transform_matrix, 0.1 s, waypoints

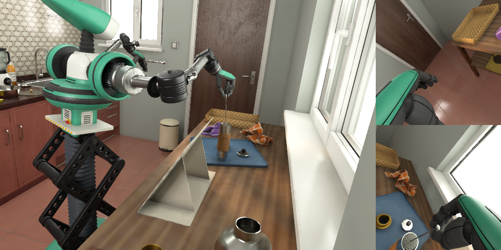R 487 -433 352, 20 -6 -98, 93 -31 21, 2, tips 16 37 125, 24 53 126, 6 56 126, -10 42 59, -22 40 54. L 546 295 367, 0 0 -100, -100 0 0, 96, tips 15 12 123, 21 -106 124, 4 -106 125, -13 -107 122, -28 -104 102. Base. Camera -602 -1156 597, 72 62 -30, 67 -74 7
right matrix: 0.317 0.927 0.201 0.487 0.948 -0.312 -0.058 -0.433 0.009 0.209 -0.978 0.352; gripper: 0.002; thumb: 0.016 0.037 0.125; index: 0.024 0.053 0.126; middle: 0.006 0.056 0.126; ring: -0.010 0.042 0.059; little: -0.022 0.040 0.054
left matrix: 0.001 -1.000 -0.002 0.546 -1.000 -0.001 -0.001 0.295 0.001 0.002 -1.000 0.367; gripper: 0.096; thumb: 0.015 0.012 0.123; index: 0.021 -0.106 0.124; middle: 0.004 -0.106 0.125; ring: -0.013 -0.107 0.122; little: -0.028 -0.104 0.102
base: 0.000 0.000 0.000

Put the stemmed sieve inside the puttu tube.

right matrix: 0.308 0.932 0.189 0.487 0.952 -0.303 -0.055 -0.433 0.006 0.197 -0.980 0.347; gripper: 0.000; thumb: 0.015 0.044 0.123; index: 0.023 0.050 0.124; middle: 0.006 0.051 0.124; little: -0.021 0.041 0.054
left matrix: -0.001 -1.000 0.000 0.546 -1.000 0.001 0.000 0.296 0.000 0.000 -1.000 0.368
base: 0.000 0.000 0.001
